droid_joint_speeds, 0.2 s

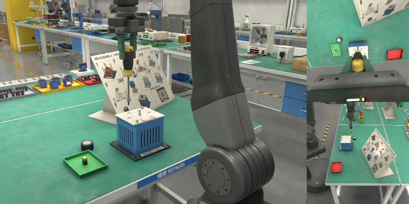R joints 36 24 64 0 93 -1, 415 -344 305, 0 0 -100, -58 -82 0, 31. Torso joints 347. Base. Camera 86 553 469, 25 -91 -32, -96 -26 1

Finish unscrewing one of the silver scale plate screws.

[0.00, -0.01, 0.01, -0.01, -0.02, 0.00, 0.81, 0.000, 0.000, 0.000, 0.00]
